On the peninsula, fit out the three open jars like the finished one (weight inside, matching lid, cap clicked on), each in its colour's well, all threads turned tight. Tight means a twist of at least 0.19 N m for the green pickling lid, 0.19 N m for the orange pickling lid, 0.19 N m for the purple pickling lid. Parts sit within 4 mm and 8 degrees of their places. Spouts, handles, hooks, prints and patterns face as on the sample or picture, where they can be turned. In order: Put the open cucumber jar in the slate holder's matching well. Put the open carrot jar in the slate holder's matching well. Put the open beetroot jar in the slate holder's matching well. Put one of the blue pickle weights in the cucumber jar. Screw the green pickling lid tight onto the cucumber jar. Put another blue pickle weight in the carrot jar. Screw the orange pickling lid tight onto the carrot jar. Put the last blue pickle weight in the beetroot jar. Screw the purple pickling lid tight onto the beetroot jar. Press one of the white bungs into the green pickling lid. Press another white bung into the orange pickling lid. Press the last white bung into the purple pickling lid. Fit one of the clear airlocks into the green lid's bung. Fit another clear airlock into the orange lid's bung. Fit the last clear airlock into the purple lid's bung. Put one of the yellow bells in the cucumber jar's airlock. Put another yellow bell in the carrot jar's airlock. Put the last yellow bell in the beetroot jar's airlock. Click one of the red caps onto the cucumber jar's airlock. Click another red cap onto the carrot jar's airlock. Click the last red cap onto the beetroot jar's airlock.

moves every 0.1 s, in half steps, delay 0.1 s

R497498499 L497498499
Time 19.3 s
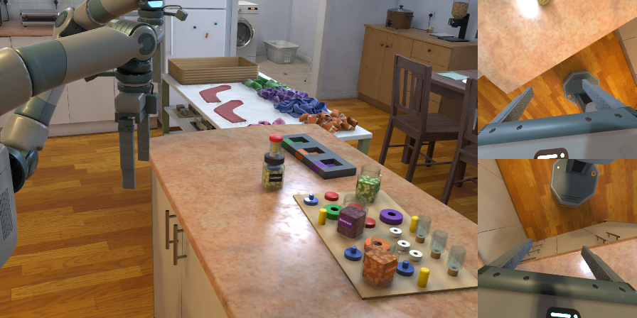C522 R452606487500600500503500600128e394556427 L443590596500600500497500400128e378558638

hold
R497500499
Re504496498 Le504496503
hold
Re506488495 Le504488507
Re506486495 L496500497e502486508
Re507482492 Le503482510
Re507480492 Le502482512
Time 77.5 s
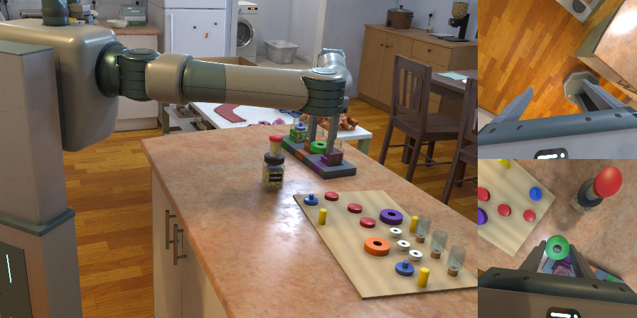C522 R569635612499600500432500573060e549569527 L359590695500600500591500459128e280508667

R485476639501482497500
R486478641502482499500
R486480641502482499500
R486482641502482499500
R485486639502482499500e480488646
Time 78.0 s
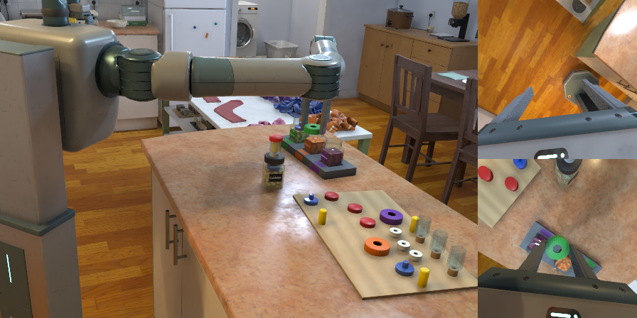C522 R567631641499600500423500564060e551567555 L359590695500600500591500459128e280508667

R485488639501482497500e471488646
R486492641501482497500e460486647
R486498641501482497500e449492653
R486504636502484499500e441500655
R488514619502486499500
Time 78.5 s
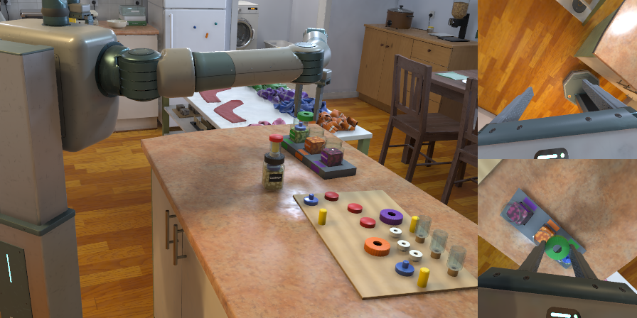C522 R564629670499600499416500553060e546565584 L359590695500600500591500459128e280508667

R490522593502488499500
R494520557
hold
hold
R499500498
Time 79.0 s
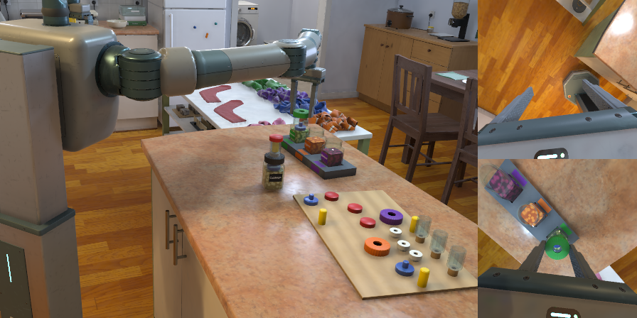C522 R563633685500600500412500548060e537566604 L359590695500600500591500459128e279508667

hold
hold
hold
R499506498
R499514498
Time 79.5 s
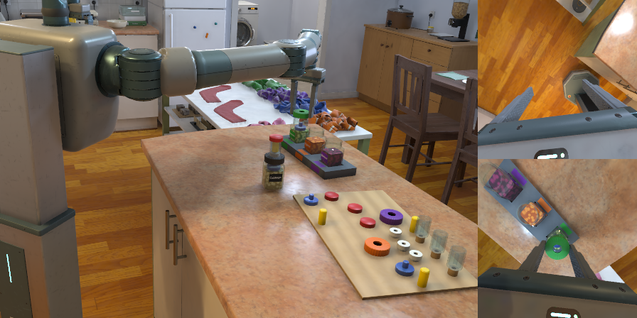C522 R563633686500600500412500548060e537566604 L359590695500600500591500459128e279508667

R499524498
R499530498
R499526498
R499516498502508499500
R499508498501546497500
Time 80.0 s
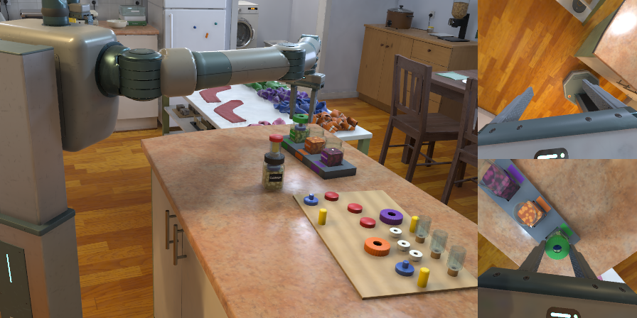C522 R563638686500600500412500548060e536569605 L359590695500600500591500459128e279508667

R499504498500590500500
R501504497500624500500
R501504497500640500500
R501504497500646500500
R501504497500650500500
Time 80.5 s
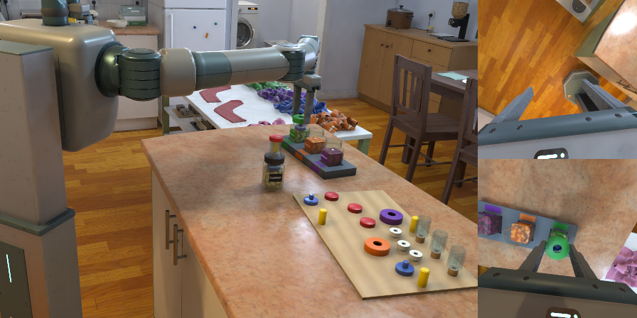C522 R563638686500600500461500592059e537569605 L359590695500600500591500459128e280508667

R501504497500650500500
R499504498500650500500
R499504498502648499500
R499504498502648499500
R501504497500648500500
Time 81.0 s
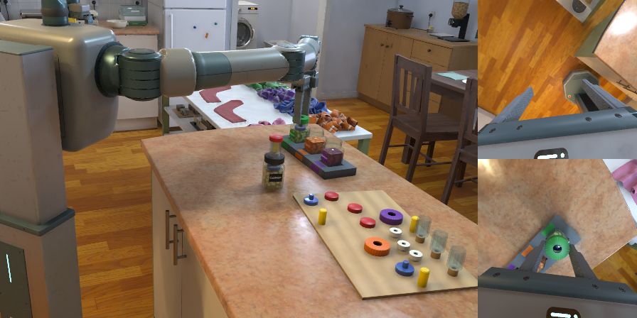C522 R563638686500600500560500580059e536570605 L359590695500600500591500459128e280508667

R501504497500650500500
R501504497499650498500
R501504497499650498500e497498508
R501504497499648498500
R501504497499648498500
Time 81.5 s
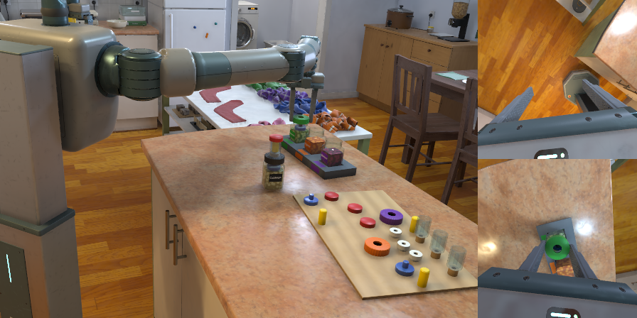C522 R563638686500600500599500490059e536570605 L359590695500600500591500459128e280508667

R501502497499648498500
R501502497499650498500
R501502497499650498500
R501502497499650498500
R501502497499648498500
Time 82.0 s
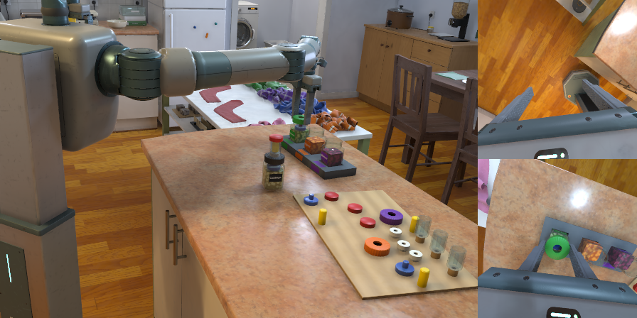C522 R563639686500600500543500410059e536569605 L359590695500600500591500459128e280508667

R501502497499648498500
R501502497499648498500
R501502497499650498500
R501502497499650498500
R501502497500650500500e497498508
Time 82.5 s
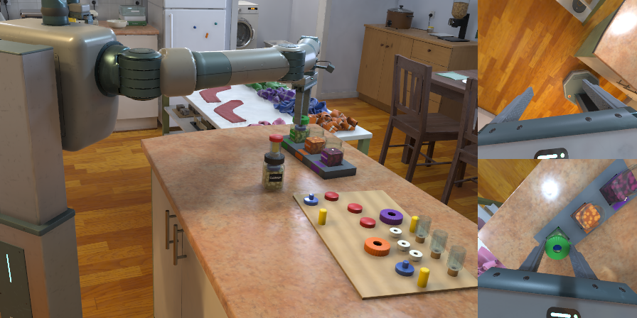C522 R563639686500600500444500417059e537570605 L359590695500600500591500459128e280508667

R501502497500650500500
R501502497500642500500
R500502496499602498500
R500502496500558500500
hold
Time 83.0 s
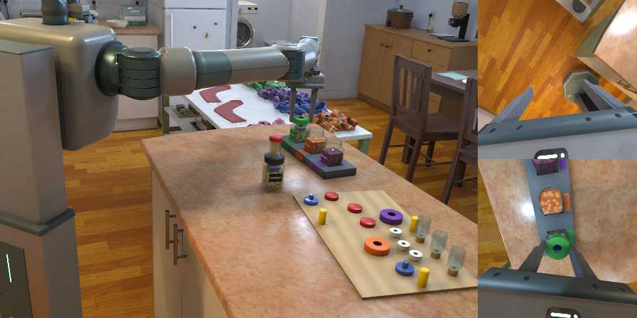C522 R563639686500600500400500494059e536569605 L359590695500600500591500459128e280507667

hold
R501500497500502500500
hold
R499498498
hold
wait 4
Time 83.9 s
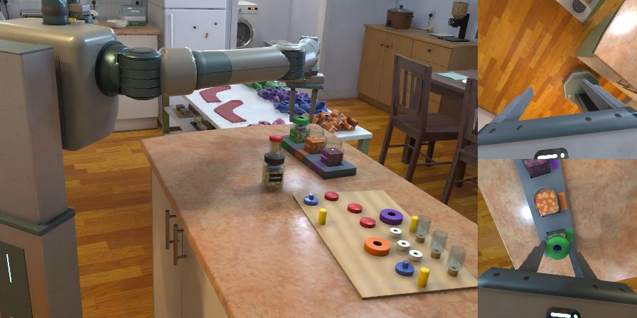C522 R563639686500600500400500499059e537569604 L359590695500600500591500459128e280507667

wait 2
R499498498500500500510
R499498498500500500509
R498498496500490500500
R498500496500450500500
R498500496500406500500
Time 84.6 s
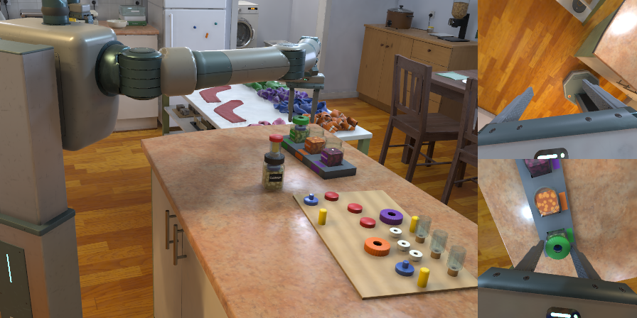C522 R563639686500600500400500497068e536569605 L359590695500600500591500459128e280507667

R498500496500372500500
R499500498500358500500
R499500498500354500500
R499498498500354500500
R498498496500354500500
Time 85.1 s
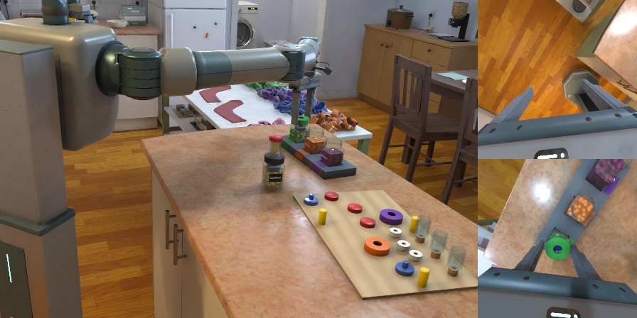C522 R563639686500600500439500421068e536569605 L359590695500600500591500459128e279507667

R498498496500354500500
R498498496500352500500
R499498498501352502500
R499496498501352502500
R499496498501354502500
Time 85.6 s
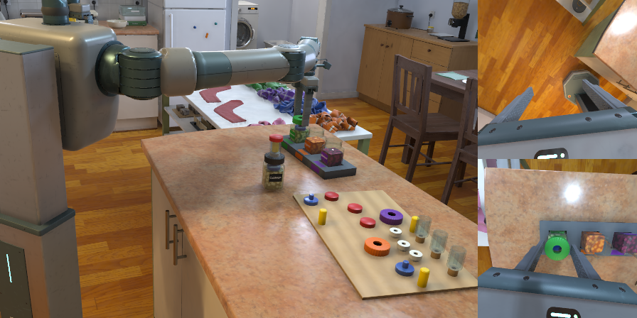C522 R563639686500600500537500407068e537570605 L359590695500600500591500459128e279507667

R499496498500354500500
R498498496500354500500
R498498496500352500500
R498498496500352500500
R499498498501352502500
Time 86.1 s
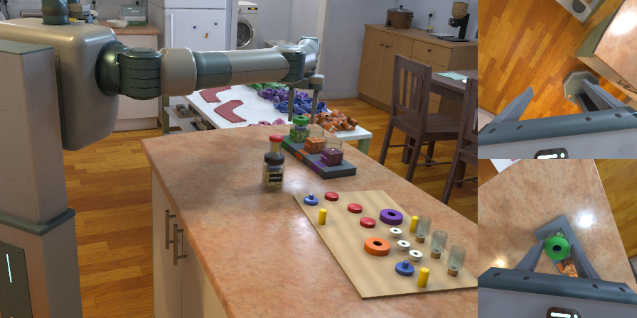C522 R563639686500600500599500484068e536570605 L359590695500600500591500459128e280507667

R499498498501354502500
R499498498501354502500
R496498497500364500500
R498498496500402500500
hold
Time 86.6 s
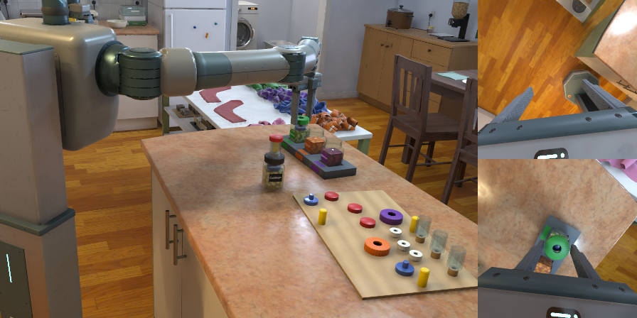C522 R563639686500600500567500574068e537570604 L359590695500600500591500459128e280507667

hold
R499498498500496500460
R497498499500500500460
R497498499500500500460
hold
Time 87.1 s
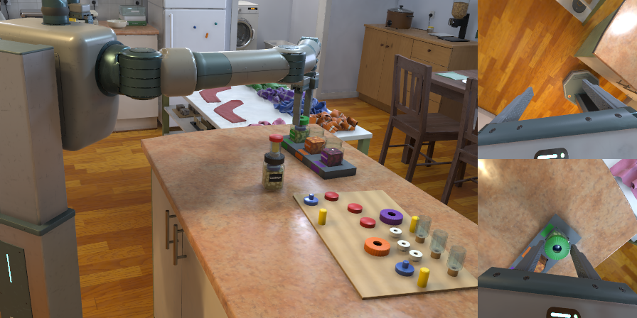C522 R563639686500600500555500583068e537570605 L359590695500600500591500459128e280507667

R498496496500500500460
R498496496500500500490
R498496496500510500490
R498496496500546500490
R499498498500588500500e494494510
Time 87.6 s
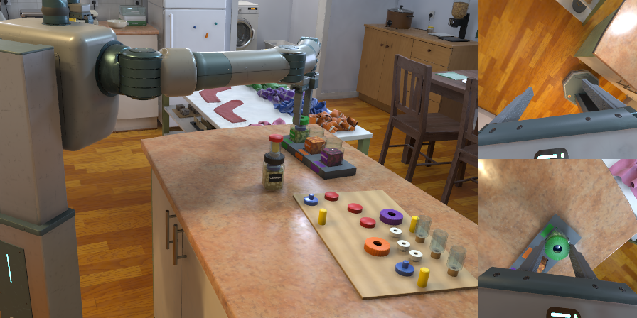C522 R563639686500600500558500582060e537570604 L359590695500600500591500459128e280507667

R499498498500620500500
R499498498500632500500
R499498498499636498500
R499498498499638498500
R499498498501638497500
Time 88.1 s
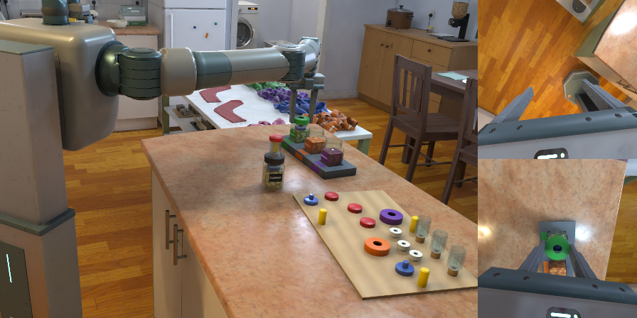C522 R563640686500600500599501513060e536570605 L359590695500600500591500459128e279507667

R499498498501638497500
R499498498501638497500
R499498498502638499500
R499498498502638499500
R499498498502638499500
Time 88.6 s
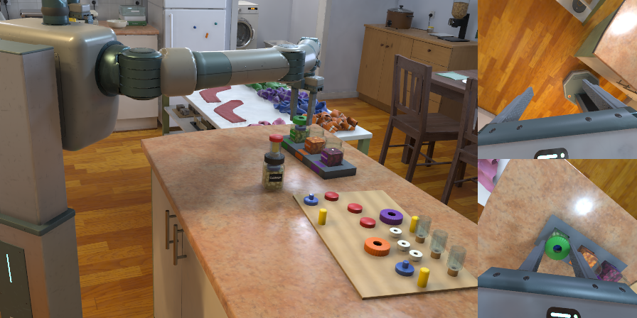C522 R563640686500600500567500426060e536570605 L359590695500600500591500459128e279507667

R499498498499638498500
R499498498499638498500
R499498498499638498500
R501498497502638499500
R500498496502638499500
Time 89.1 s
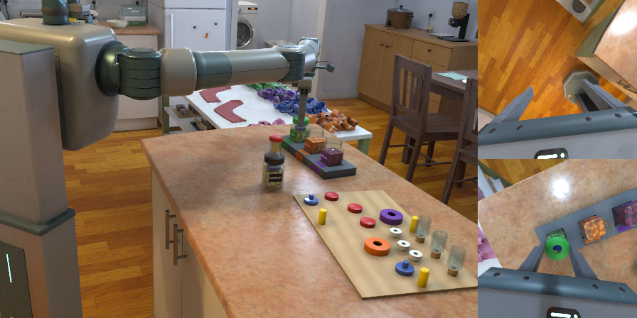C522 R563640686500600500477500403060e536570605 L359590695500600500591500459128e280507667

R500498496502632499500
R498496496499608498500
R499496498499580498500
R499496498499552498500
R499496498500534500500
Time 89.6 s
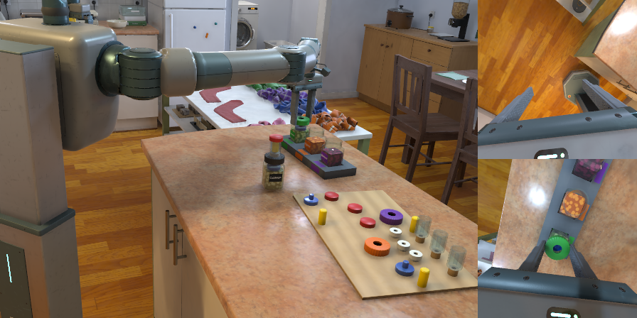C522 R563640686500600500416500446060e537570604 L359590695500600500591500459128e279507667

R499496498500520500500
hold
hold
hold
R499496498500502500511
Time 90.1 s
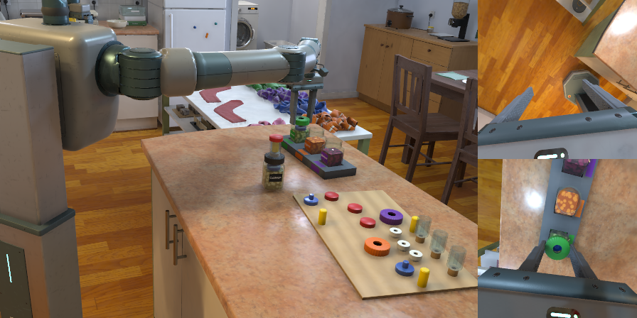C522 R563640686500600500411500455060e537570604 L359590695500600500591500459128e280507667

hold
hold
hold
R498470496
R499440494
R497410472502494499500e514450475
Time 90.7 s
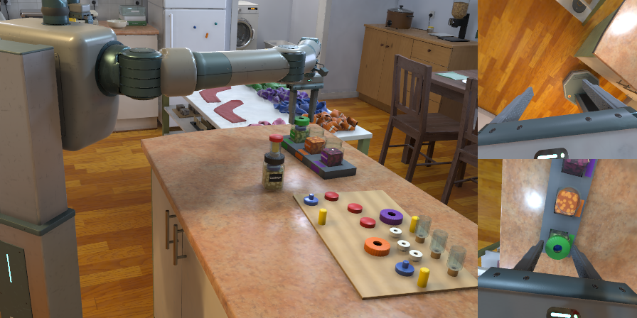C522 R563639686500600500410499456071e537570605 L359590695500600500591500459128e280507667

R496404441500484500500e528448442
R496422403500472500500
R496450376500462500460
R495478358500456500460
R494496352498452501480
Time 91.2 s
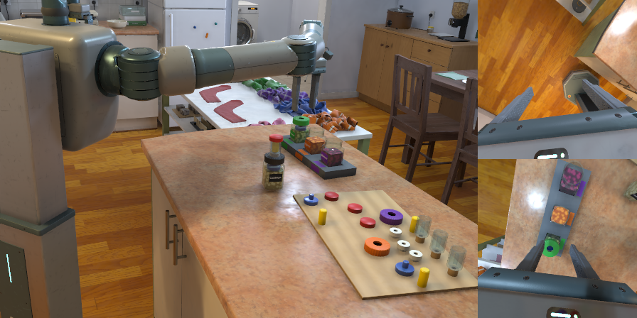C522 R563623674501600500416501445050e543561590 L359590695500600500591500459128e279508667

R493508350498450501500
R494516352498450501500
R494522352499450503500
R494524352499452503500
R493528353499452503500
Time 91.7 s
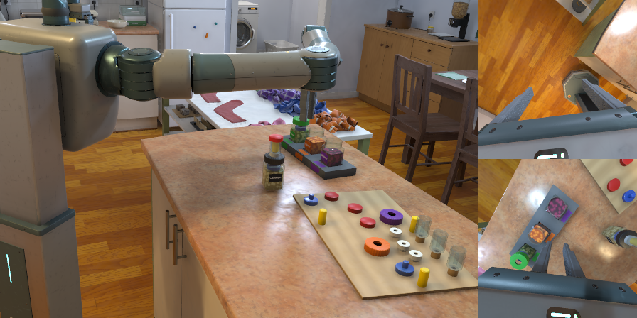C522 R562625644501600501439501420030e551564560 L359590695500600500591500459128e280508667

R494532354498452501500
R494536354498450501500
R494538356498450501500
R493540357498452501500
R493542357498452501500
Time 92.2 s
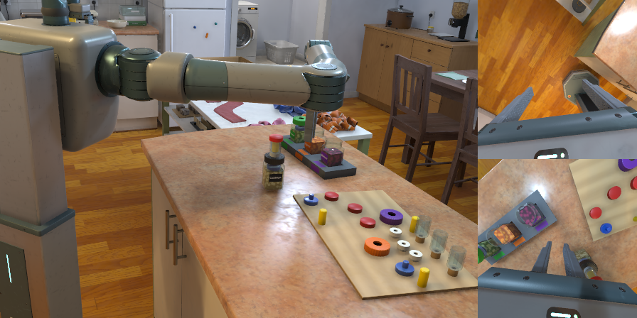C522 R561632615501600501470501405030e550568530 L359590695500600500591500459128e280508667

R494544359498452501500
R494548359498452501500
R494552363500452500500
R492558369500454500500e446506388 Le502500504
R493560388500460500500
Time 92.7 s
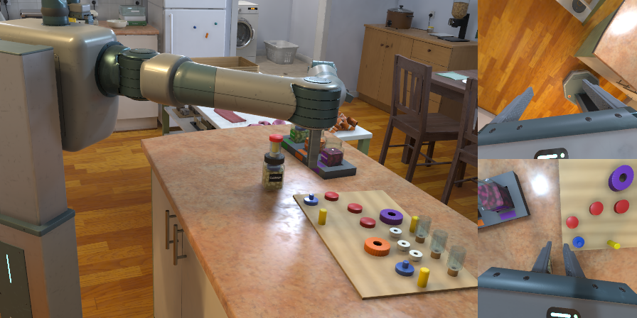C522 R560642587500600500503500400030e541570504 L359590695500600500591500459128e280508667

R493558413500468500500
R497542447498480501500
R497522472
R498506492500496500500
hold
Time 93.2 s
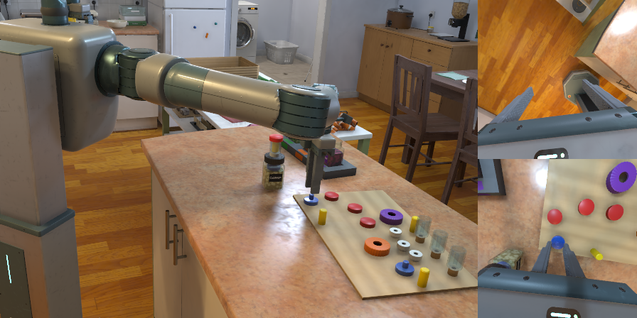C522 R559652570500600500524500403030e534570491 L359590695500600500591500459128e280508668

hold
hold
R499512498
R497526499
R497532499
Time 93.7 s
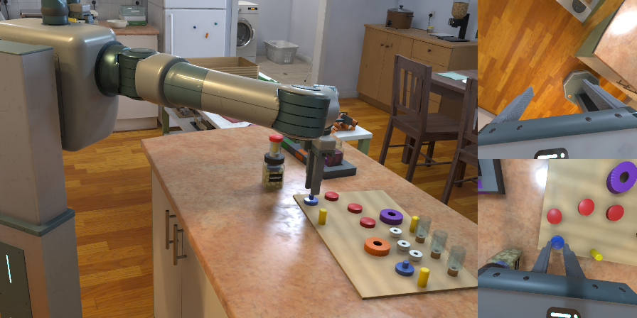C522 R559653570500600500525500403030e534570490 L359590695500600500591500459128e280508668

R497528499
R498516501
hold
hold
R497498499500500500470
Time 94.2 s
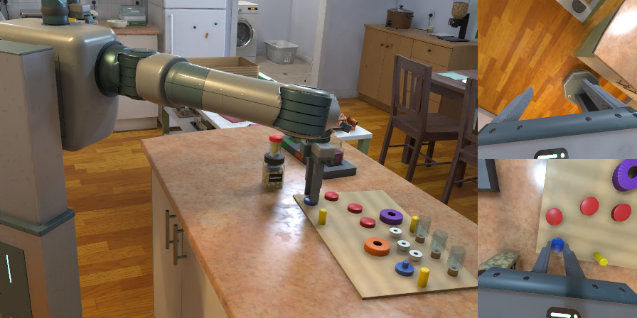C522 R559658570500600500525500403030e534570491 L359590695500600500591500459128e280508668

hold
hold
hold
R497496499
R499478507
R501458520500498500500
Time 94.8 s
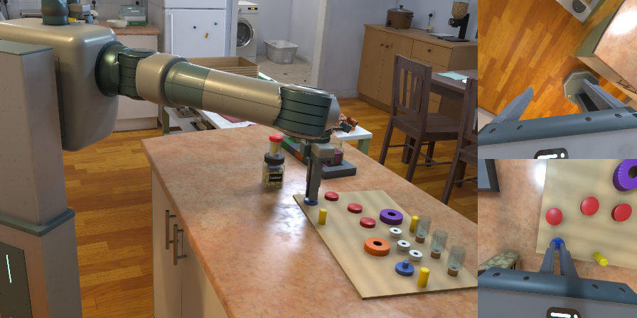C522 R559658570500600500525500403012e534570491 L359590695500600500591500459128e280508668

R505438545500486500500
R509430570500470500500
R512430591500458500500
R513436602500454500500
R514442608500452500500
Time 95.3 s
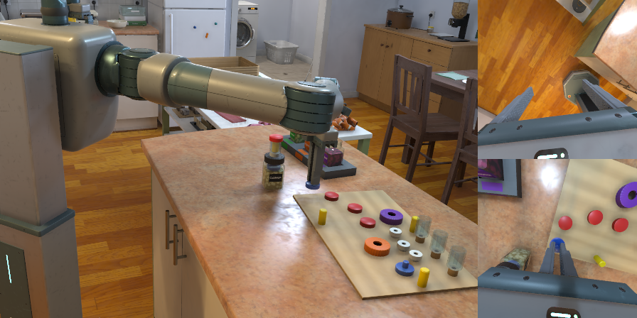C522 R561647580500600500537500407012e539570498 L359590695500600500591500459128e280508668

R514448608500452500500
R515452610500452500500
R514454612502452499500
R515458614502452499500e531486615 Le501500502
R516460616502452499500
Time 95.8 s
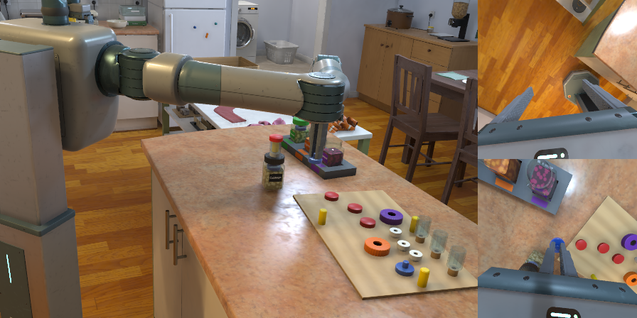C522 R564637602499600500565500424012e547569519 L359590695500600500591500459128e280508668

R516464616501454497500
R516466616501454497500
R514470617501454497500
R515470619502452499500
R515474619500452500500
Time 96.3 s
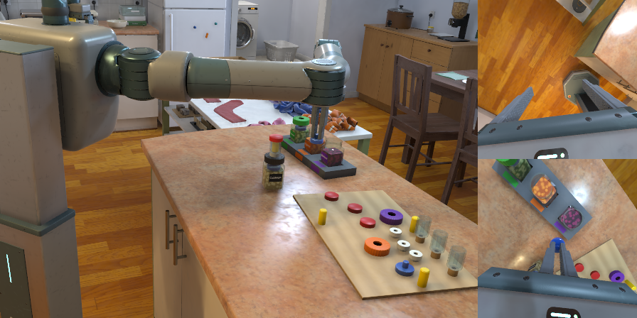C522 R568630626500600500587500450012e551567542 L359590695500600500591500459128e280508668

R515478619500452500500
R515484619502452499500e485484630
R516492616501452497500e478488631
R513506597501452497500
R510516574501454497500
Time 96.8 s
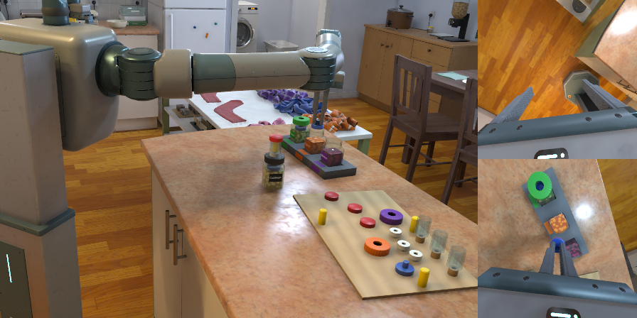C522 R572627650499600500598501482012e550564568 L359590695500600500591500459128e280508667

R504518543502468499500
R501510520502482499500
hold
hold
hold
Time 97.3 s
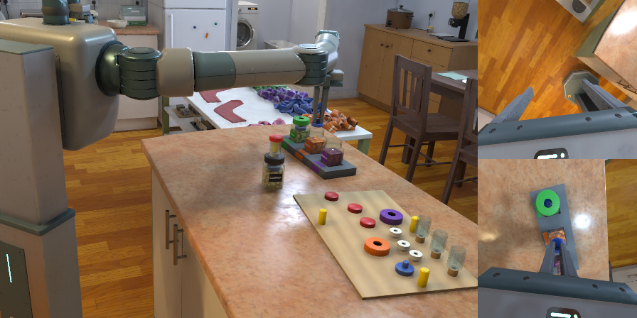C522 R574630660500600500600500503012e547565579 L359590695500600500591500459128e279508667

hold
R499506498
R499518498
R499538498
R498554496
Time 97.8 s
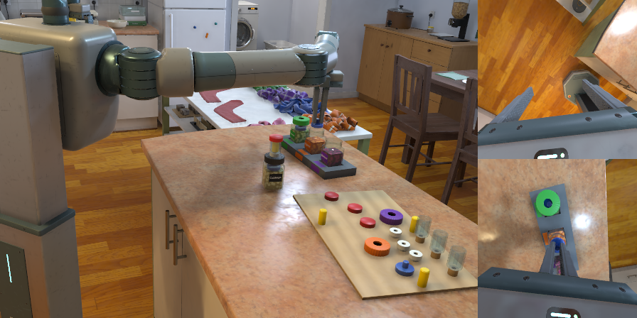C522 R574631660500600500600500503012e547565579 L359590695500600500591500459128e280508667

R499560498
R499556498502500499510
R499538498502500499505
hold
hold
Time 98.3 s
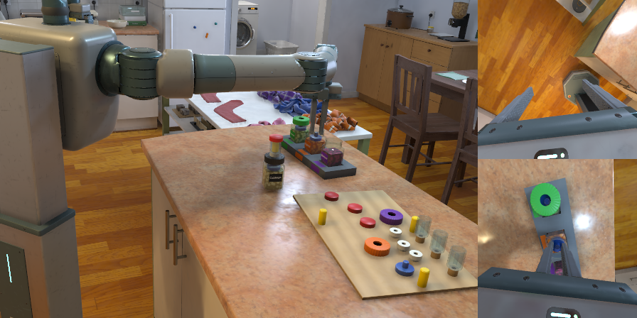C522 R574641660500600500600500503017e548570579 L359590695500600500591500459128e280508667

hold
hold
hold
hold
hold
R497466499
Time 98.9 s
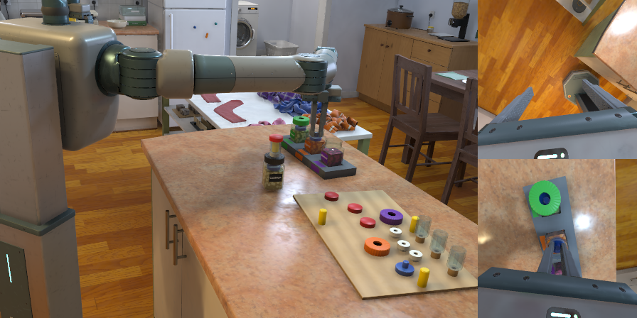C522 R574643660500600500600500503017e548571579 L359590695500600500591500459128e280508667

R497434499
R497392499500494500500
R499376489500488500500
R503396453500480500500
R509436409498472501540
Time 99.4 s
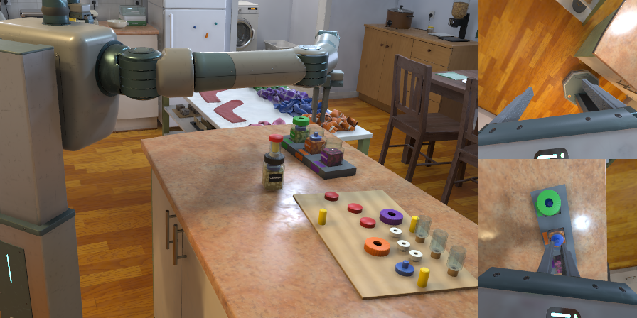C522 R574627660500600501600500507017e548565578 L359590695500600500591500459128e280508667

R516478372498468501540
R519502355498464501540
R518512348500464500520e514506364
R516518349500464500500
R516520349500464500500
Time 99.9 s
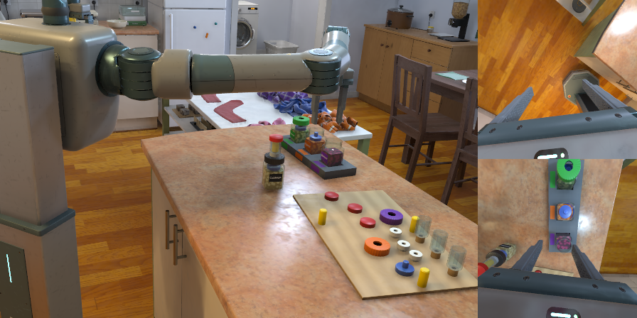C522 R577623634501600500596499530076e551564556 L359590695500600500591500459128e279508667

R514522350499466503500
R517522351499466503500
R517522351498466501500
R517524351498464501500
R515524352498464501500
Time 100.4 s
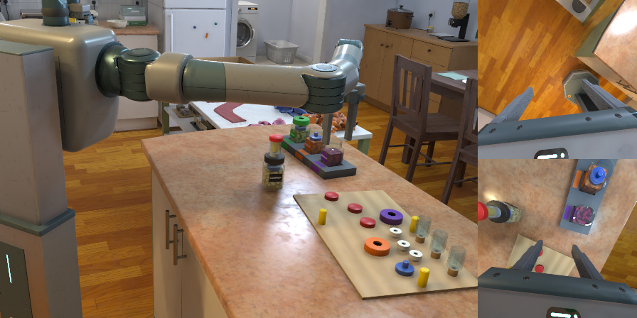C522 R581628604500600500585499552076e549567528 L359590695500600500591500459128e280508667

R515526352498464501500
R515526352500464500500
R515528352500464500500
R517528351500464500500
R515528352500466500500
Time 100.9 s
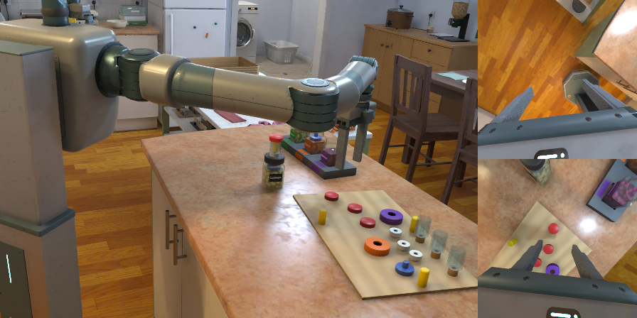C522 R584634574500600500569500572076e541570503 L359590695500600500591500459128e280508667

R516530354498466501500e446508413
R516532354498464501500e447510420
R516534354500464500500e444512423
R516536354499464498500e444510428
R516538354499464498500e445508434
